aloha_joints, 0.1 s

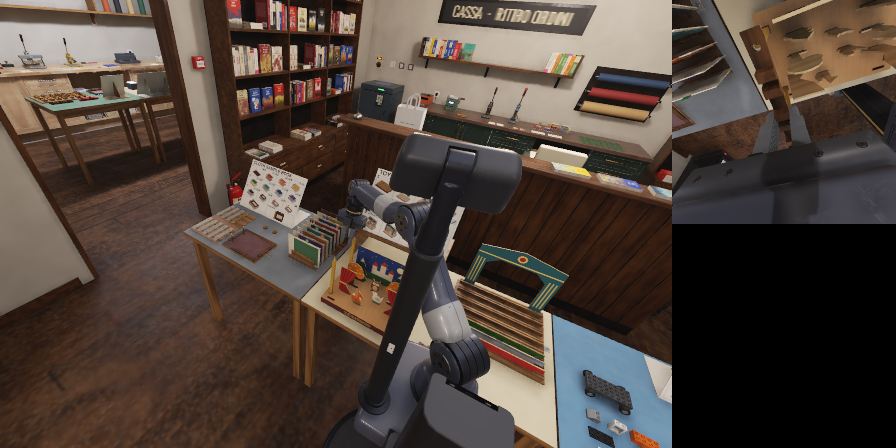R joints -52 55 43 10 89 54, 386 485 252, -21 1 -98, -5 -100 1, 17. Torso joints 582. Base. Camera -453 137 972, 73 36 -58, 49 -87 9
[-0.913, 0.955, 0.751, 0.171, 1.560, 0.950, 0.16, 0.582, 0.000, 0.000, 0.000]

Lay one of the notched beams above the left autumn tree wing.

[-0.916, 0.976, 0.744, 0.171, 1.547, 0.945, 0.00, 0.582, 0.000, 0.000, 0.000]
